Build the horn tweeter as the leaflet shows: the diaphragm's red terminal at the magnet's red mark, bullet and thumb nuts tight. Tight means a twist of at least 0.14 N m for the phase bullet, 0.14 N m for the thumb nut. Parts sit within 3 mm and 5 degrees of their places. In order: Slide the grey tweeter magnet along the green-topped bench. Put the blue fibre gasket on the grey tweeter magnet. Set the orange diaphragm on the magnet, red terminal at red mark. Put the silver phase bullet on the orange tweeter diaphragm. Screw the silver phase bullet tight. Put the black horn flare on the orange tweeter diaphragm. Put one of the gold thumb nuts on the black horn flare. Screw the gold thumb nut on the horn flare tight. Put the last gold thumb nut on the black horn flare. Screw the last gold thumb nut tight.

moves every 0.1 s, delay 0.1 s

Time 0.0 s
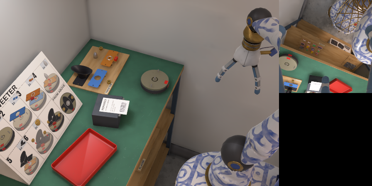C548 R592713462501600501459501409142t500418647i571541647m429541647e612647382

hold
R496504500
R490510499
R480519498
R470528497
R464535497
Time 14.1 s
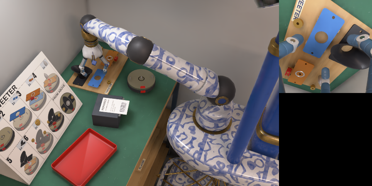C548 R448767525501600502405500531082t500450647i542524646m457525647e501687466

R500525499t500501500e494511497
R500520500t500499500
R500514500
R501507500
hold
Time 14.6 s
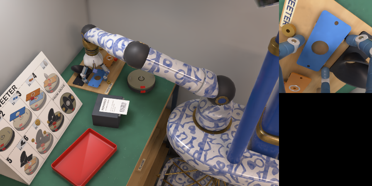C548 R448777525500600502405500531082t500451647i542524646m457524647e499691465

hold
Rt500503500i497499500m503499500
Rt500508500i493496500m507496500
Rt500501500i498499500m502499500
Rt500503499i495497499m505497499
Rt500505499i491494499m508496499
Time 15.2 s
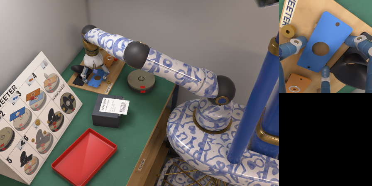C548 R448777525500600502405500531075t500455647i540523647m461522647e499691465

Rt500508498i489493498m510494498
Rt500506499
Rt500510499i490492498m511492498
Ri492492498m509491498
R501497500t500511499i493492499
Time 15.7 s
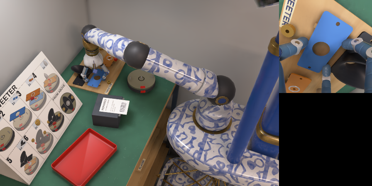C548 R448777525500600502405500531062t500458646i531521645m469521646e499691465

R501493499t500512498i496492499m504491499
R503488499t500511498i497491499m503490499
R505483498
R508479497
R510479497
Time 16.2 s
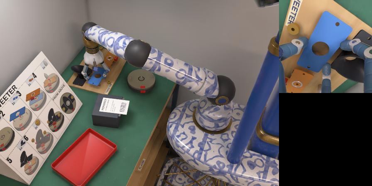C548 R450771524500600502405499531061t500457647i530520646m470520646e501686464

R510482497i498491499m502490499
R508487497
R505494498
R502498500500500500500i499491499m501490498
hold
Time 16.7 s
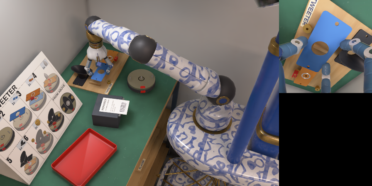C548 R454764523500600502405499531061t500457647i530520646m470519646e504681462

Ri500490499m501491498
R500499500
R502492500500501500500
R506485500500504500500e503495495
R518485499500511500500
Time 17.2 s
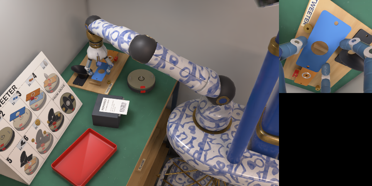C548 R454762523500600502405499532061t500456647i531519646m469518646e504680461

R529489499500519500500
R537492500499524500500
R539493500499526499500
R539495499499526499500e510488487
R539497499500525499500e509490487
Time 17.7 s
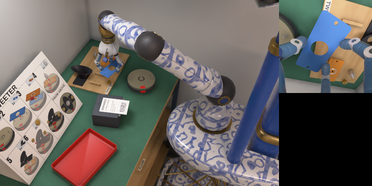C548 R471757523500600501424499565061t500456647i531519646m469518646e510672454

R539500499500525499500e508491489
R539501499500526499500e507492491
R538502499499526499500e506494492
R538504500499525499500e504496494
R536508500500524499500e502499495
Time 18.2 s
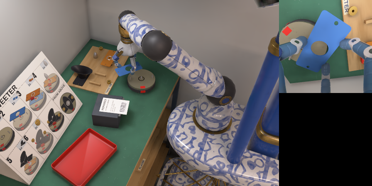C548 R493758523499600501465499594061t500456647i531519646m469518646e514667450

R532513500500521499500e499502497
R521517499500514499500e496505501
R510517500500506499500e494506503
R503511500e495504502
R501504500500500500500e498502501
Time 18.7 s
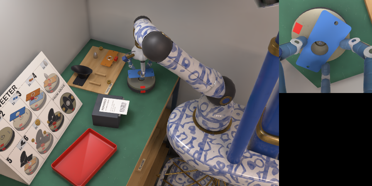C548 R503765523500600501486499599061t500456647i531519646m469518646e513669450

hold
hold
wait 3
R500499501
hold
hold
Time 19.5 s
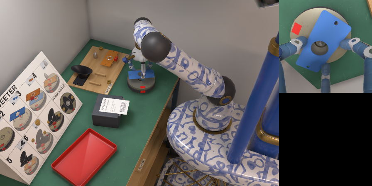C548 R503765523500600501486499599061t500456647i531519646m469518646e513669450

R500500500
hold
R500502500
R501504501499501500500
R501505502
R500504501
R500503500
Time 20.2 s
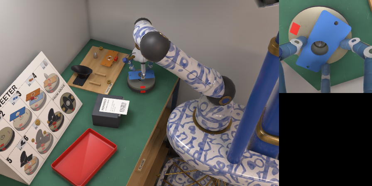C548 R503767524500600500487500599061t500456647i531519646m469518646e512670451

R501502500
R501502500
R500503500
hold
R500501500
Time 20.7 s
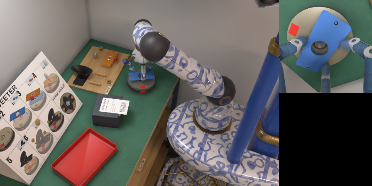C548 R503768523500600500487500599061t500456647i531519646m470518646e512670452

hold
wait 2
R500502500
R500504500
R500505500
R500504500t500511498i498495499m501495499
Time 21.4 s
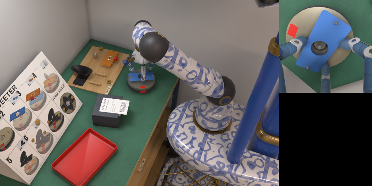C548 R503770523500600500487500599061t500456647i531519646m470518646e511671452

Rt500504500i500498500m500498500
Rt500499500i501500500m499500500
Rt500498500i502500500m499500500
Rt500498500i502501500m498501500
Rt500498500i503501500m497501500
Rt500495500i507503500m493503500
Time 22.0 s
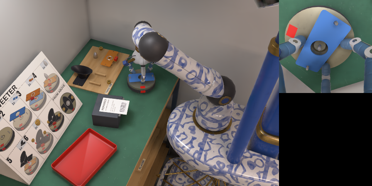C548 R503770523500600500487500599067t500452647i533520646m468520646e511671452

Ri509504500m491504500
Rt500498499
Rt500502499
Rm497501501
Rt500502500
hold
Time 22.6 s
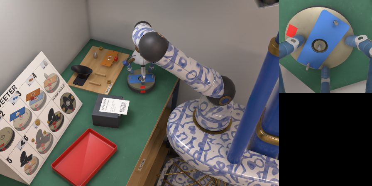C548 R503770523500600500487500599081t500451646i541524646m458524647e511671452

hold
R500492500
R500484500
R498476502
R494473506t500497500i503501500m498502500e505495498
R485474515t500496500i505502500m496503500e498502506
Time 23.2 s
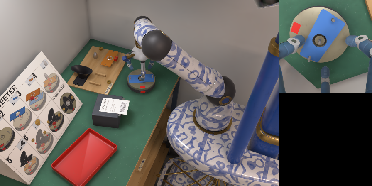C548 R502761524500600500487500599082t500451646i542524646m458524647e514668451

R475478524500499500500e492507516
R468483531500498500500t500498500e488512526
R465488534e487517531
R464494536500498501500e487521535
R463498536500498501500e488524538
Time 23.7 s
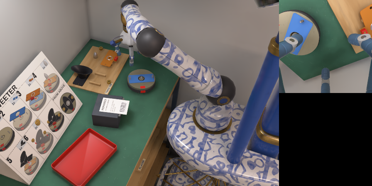C548 R486753540501600500485500599090t500447646i546526646m454527647e508675464

R463502536500498501500e490526540
R464505536e492529542
R467511533
R472516528501498502500
R482518518
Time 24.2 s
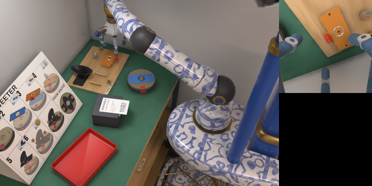C548 R468757556501600500482500598090t500447646i546526646m454527647e504690485

R492518508
R498512502500500501500
hold
hold
hold
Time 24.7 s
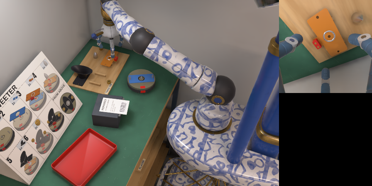C548 R466762558500600500481500598090t500447646i546526646m454527647e504694488

R500509500501499500500t500503500i497499501m502499500
R500519499502499499500i496498500m503498500
R499526499502499499500t500507500i491495500m508495500
R499528499t500501500i499500500m500499500
R500524500501499500500i501501500m500500499
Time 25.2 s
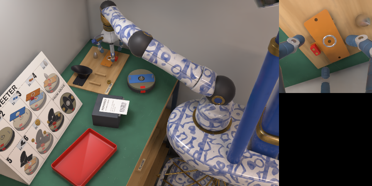C548 R466772558501600502480498598078t500452647i540523646m459524647e502697486

R501518500m498501500e495510498
R500509500
R500503500
hold
Rt500503500i498498500m503499500
Rt500508500i493496500m507496500
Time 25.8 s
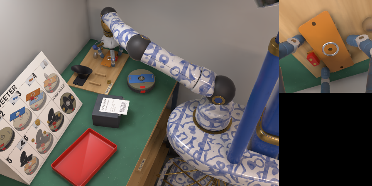C548 R466776558501600503479498598083t500451647i543525646m457525647e501700486

Rt500512500i490494500m510494500
Rt500502500i497498500m503498500
Rt500504499i495497499m505497499
Rt500507498i490494497m510495497
Rt500510498i488493497m512494497
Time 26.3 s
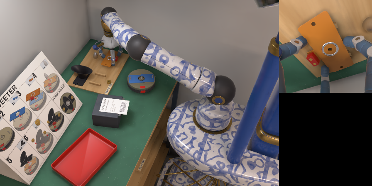C548 R466776558501600503479498598070t500456647i537521646m462520647e501700486

R499497500t500513498i485492497m515494497
R499493500t500513498i484492497
R500487500i484490496m511499498
R500483500i485489496m510502498
R500479500t500507498i485488496m510503498
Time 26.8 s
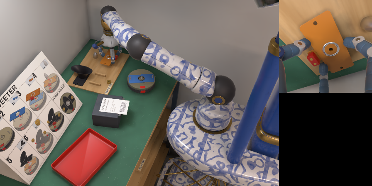C548 R466772558501600503479497598061t500463646i537522646m468514645e502697486

R500478500
R500482500m510503498
R500487500
Ri484488496m509503499
R501498501i482490496m509497498
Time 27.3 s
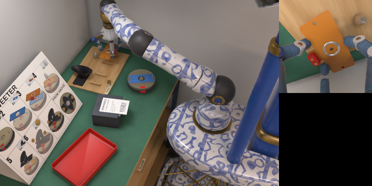C548 R466764558501600503479497598061t500463646i539522647m470516645e503694486

hold
hold
R501492498500501500500
R504485494500504500500
R513484485500512500500e499485478
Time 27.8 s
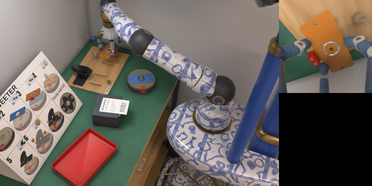C548 R466762558501600503480497598060t500464645i538522647m469514645e504692485

R523489475500519500500e498481465
R528492468500524500500i484489496m510501498e500478458
R530493466500526500500e502479458
R530495466500526500500e503483459
R530497466500526500500
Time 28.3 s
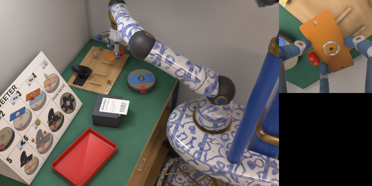C548 R479757544500600503518497598060t500464645i538522647m470514645e504681464

R531499466500526499500
R531501466500526499500
R531504466500527500500e505496463
R530506466500526500500
R528510468500524500500
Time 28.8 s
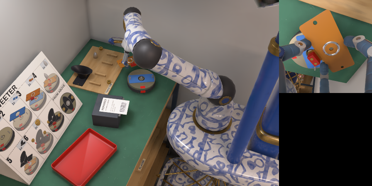C548 R497758525499600505565497576060t500464645i538522647m470514645e507677444

R525515473499522499500
R516518483499515499500i483489496m511501498
R508518492
R502511497500502499500
R501504499
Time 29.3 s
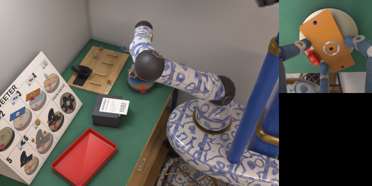C548 R504765517500600504580497560060t500464645i539522647m470514645e508678438

R500500500500500500500e498503499
hold
hold
R500502500
R500504499500499500500i483489496m510502498
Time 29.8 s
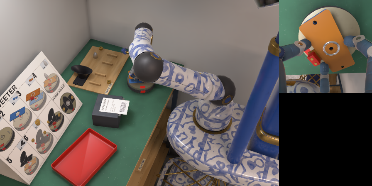C548 R504766517500600505580497560060t500464645i539522647m470514645e507679438

hold
R500502500
R501502500i482491496m508498498
R501503500
R500502500
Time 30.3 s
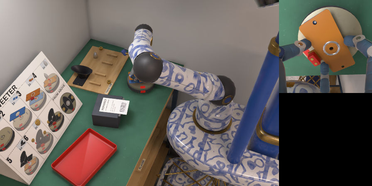C548 R504768516500600504579497561060t500464645i539522647m470514645e507680438

R500502500
R500502500
hold
Ri483489496m509500498
hold
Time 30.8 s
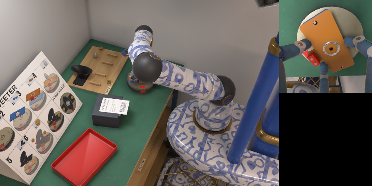C548 R504768517500600505579497561060t500464645i538522647m470514645e507680438

hold
R500503500
R500506500t500505499i487491497m507500498
Rt500502500i496497500m502500500
R500501500t500499500i500501500m499500500
Rt500499500i501501500m499501500
Rt500498500i501501500m498501500
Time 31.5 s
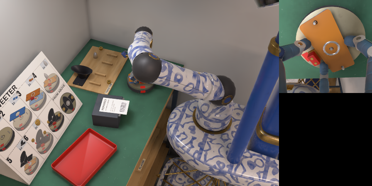C548 R504770517500600504579497561063t500462646i540523647m468514645e506681438

Rt500498500i502501500m498502500
Rt500493500i504502500m494505500
Rt500491501i505503500m491507501
Ri503502500m492507501
Ri500500499m495505501
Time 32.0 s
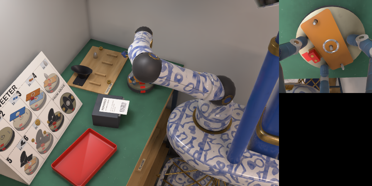C548 R504770517500600505579497561079t500454646i545526647m460521646e506680438

Ri497498499m498503500
hold
Ri498499500
Rm500501500
hold
R500498500
R500491500
R499482501500499500500
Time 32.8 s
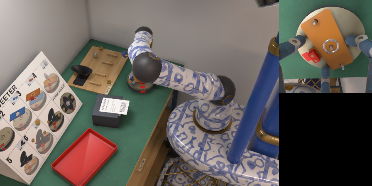C548 R504768517500600505579497561080t500452647i542524646m459524646e507680438

R495474504500495500500
R489471509501488500500t500503500i498499500m502499500e506491503
R482477516501478500500t500508500i493496500m507496500e503492511
R475485521501470500500t500512500i490494500m510494500e501493521
R471489524501466500500t500512500i490494500m510494500e500493526
